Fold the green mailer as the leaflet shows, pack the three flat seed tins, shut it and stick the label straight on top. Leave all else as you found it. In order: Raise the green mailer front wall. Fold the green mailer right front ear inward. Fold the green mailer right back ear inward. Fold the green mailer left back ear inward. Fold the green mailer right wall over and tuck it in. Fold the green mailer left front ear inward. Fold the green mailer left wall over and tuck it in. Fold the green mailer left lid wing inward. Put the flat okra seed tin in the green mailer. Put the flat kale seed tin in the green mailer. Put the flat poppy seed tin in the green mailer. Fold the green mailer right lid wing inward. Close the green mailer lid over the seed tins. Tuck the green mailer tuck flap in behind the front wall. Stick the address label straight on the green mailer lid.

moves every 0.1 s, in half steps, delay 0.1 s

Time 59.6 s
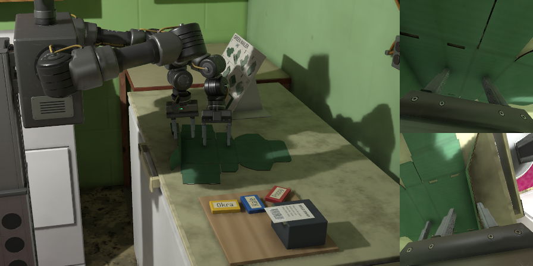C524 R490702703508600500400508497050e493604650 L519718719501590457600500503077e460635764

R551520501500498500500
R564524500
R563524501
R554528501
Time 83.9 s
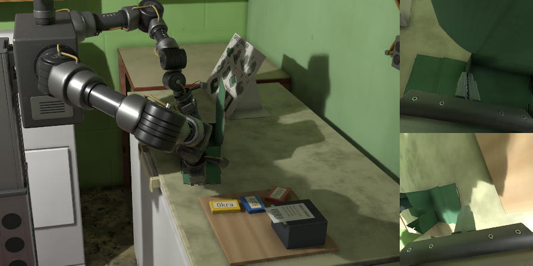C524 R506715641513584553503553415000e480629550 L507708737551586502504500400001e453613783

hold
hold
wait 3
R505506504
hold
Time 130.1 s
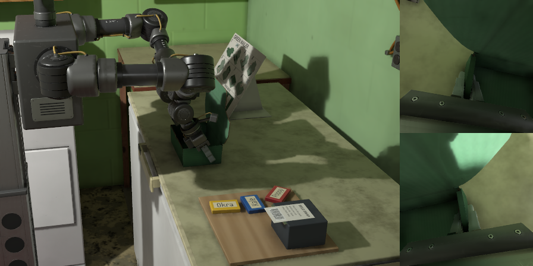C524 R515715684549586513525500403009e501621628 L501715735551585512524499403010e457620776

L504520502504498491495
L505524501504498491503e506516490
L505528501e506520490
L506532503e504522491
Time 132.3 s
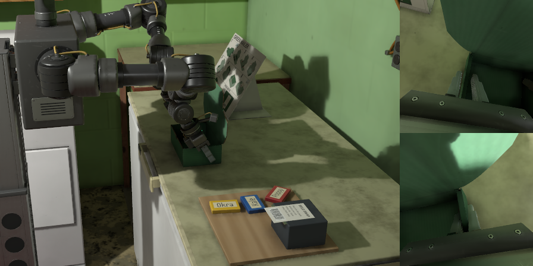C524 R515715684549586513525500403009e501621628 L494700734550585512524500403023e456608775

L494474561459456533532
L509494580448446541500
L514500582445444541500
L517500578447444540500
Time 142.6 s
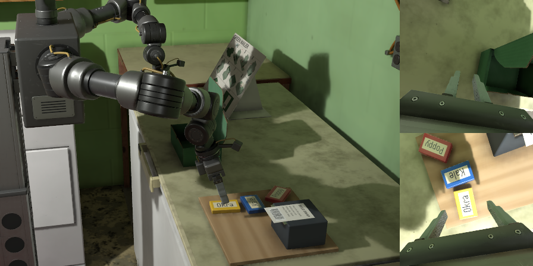C524 R521703604531595504514500401092e480610549 L482691749539592496524486404030e434606805

R491552512
R492552509e515538514
R497536502e507524508
R498526497e507516505
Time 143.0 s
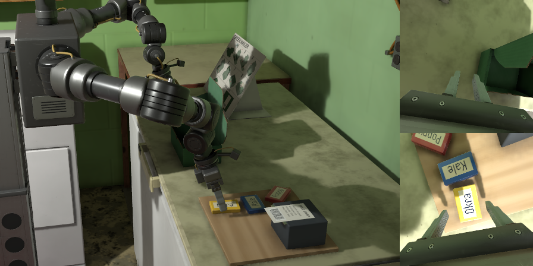C524 R521712606531595504514499401086e482615551 L482692749539592496524486404030e434607805

R497522499
R497514499
hold
hold
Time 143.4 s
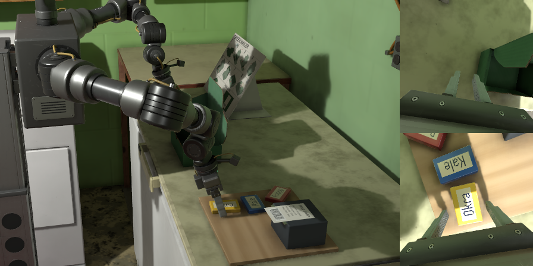C524 R520715606531595504514499401086e482618552 L482691749539592496524486404030e434607805

R497502499500502500461
hold
R497502499500500500500
hold
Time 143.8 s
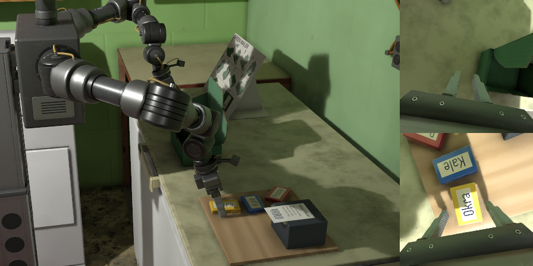C524 R520715606531595504514500401079e482618552 L482691749539592496524486404030e434607805

hold
hold
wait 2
R499500498500500500493
R500500500500500500504
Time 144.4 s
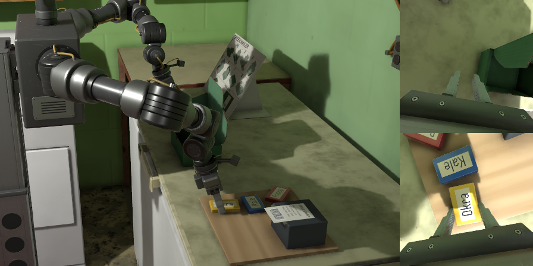C524 R520715606530595504514500401054e482618552 L482691749539592496524486404030e434607805

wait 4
R497502499
hold
hold
R502458503500500500506
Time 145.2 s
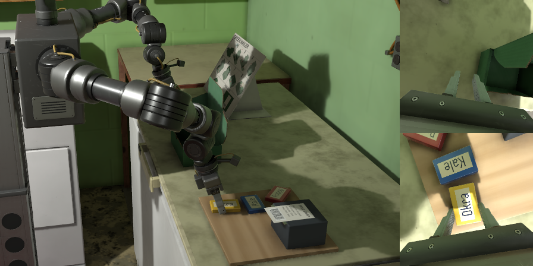C524 R521715606530595504514500401054e482618552 L482691749539592496524486404030e434607805

R505416513
R498404533500498500500
R488418555
R479446579500496500500e540454565
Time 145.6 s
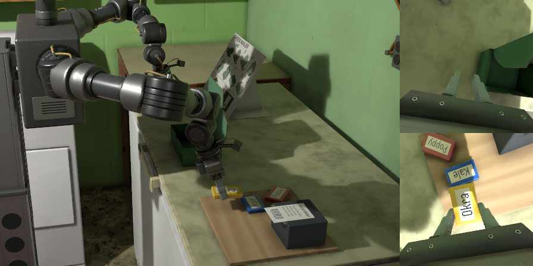C524 R521702609531595505514500401054e482611552 L482691749539592497524486404030e434607805

R471474595500494500500e550466587
R464492602498494501500e553476601
R462496602500496500500e549482610
R464496602500496500500
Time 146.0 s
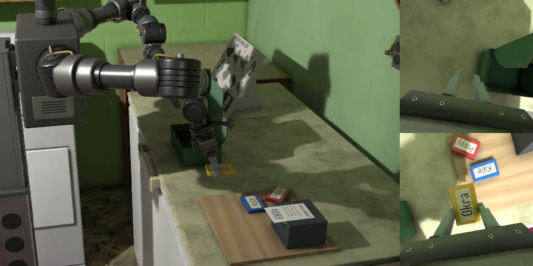C524 R516695627530595505518500402054e491604568 L482692749539592497524486404030e434607805

R464496602500494500500
R465496603500494500500
R467498604500494500500
R470500605500494500500e514494612
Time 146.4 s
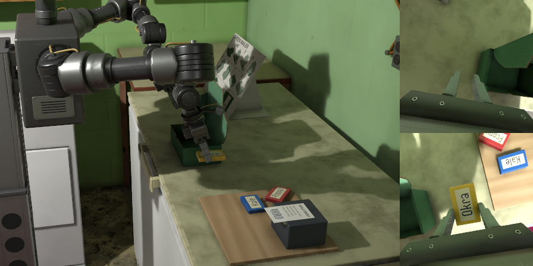C524 R509694648530595506521499402054e499601591 L482691749539592497524486404030e434606805

R473502605502496499500e506496612
R473502605502496499500e497492612
R474504603e488482613
R475502604e481482612
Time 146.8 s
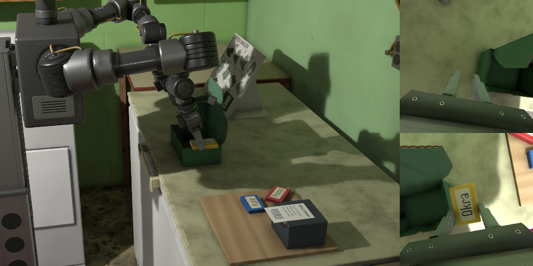C524 R504694670530595507524500403054e501600615 L482691749539592496524486404030e434606805

R476502603e477492605
R475504604
R475510602
R478534586
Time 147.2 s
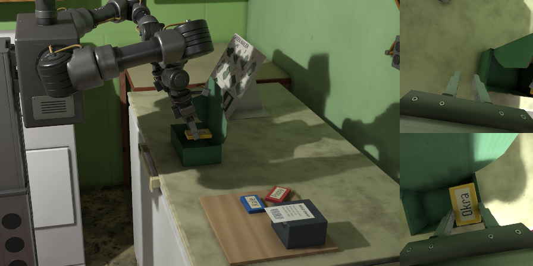C524 R499695692530595507525500403054e496599639 L482691749539592496524486404030e434607805

R482564566
R490588535
R497596511
R501570497
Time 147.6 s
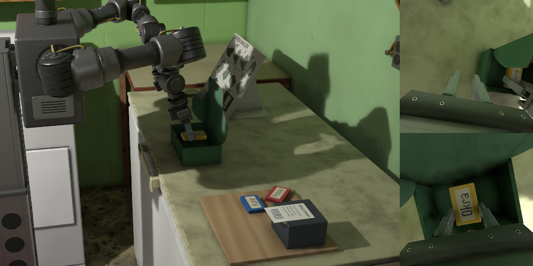C524 R495706707530595507525499403054e492609653 L481691749539592496524486404030e434606805

R500538496
R498518497
R496516498500500500514
R497510499
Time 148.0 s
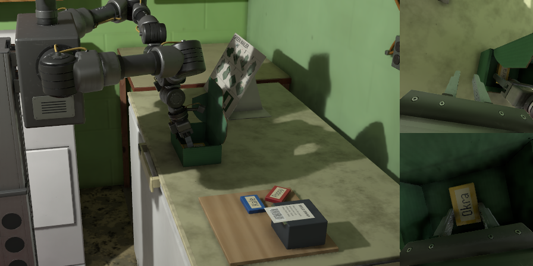C524 R496716707530595508525500403054e492618654 L482691749539592496524486404030e434606805

hold
hold
hold
hold
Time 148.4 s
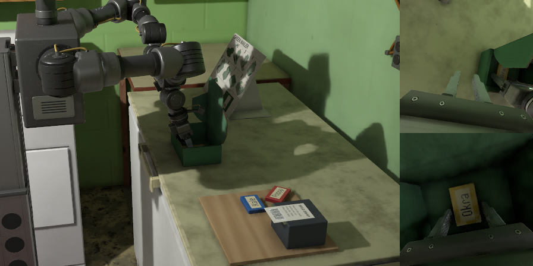C524 R496718707530595507525500403068e492618654 L482691749539592496524486404030e434607805

hold
hold
R497458499
R498416497500500500540
R502396483500500500540
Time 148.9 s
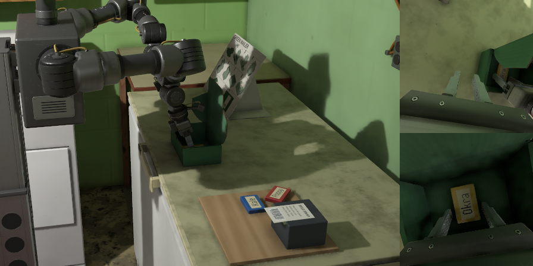C524 R496712707530595508525500403068e492616654 L482692749539592496524486404030e434607805

R505406465500500500538
R514434436
R521466412
R525488396
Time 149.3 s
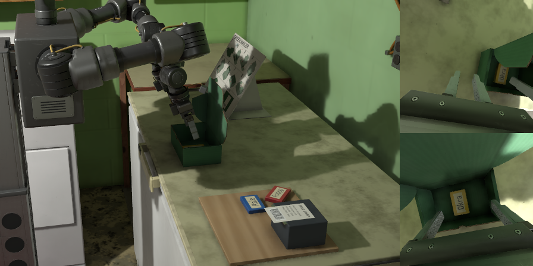C524 R498695698530595508525500403110e494602645 L481691749539592496524486404030e434607805

R525496391
R523500392
R521500396e512494396
R523500395e506494393
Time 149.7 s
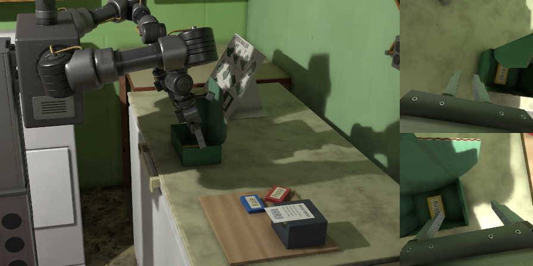C524 R504694676530595508525500403110e500600623 L482691749539592496524486404030e434607805

R525500398e499496390
R529500398
R534500398
R543502402
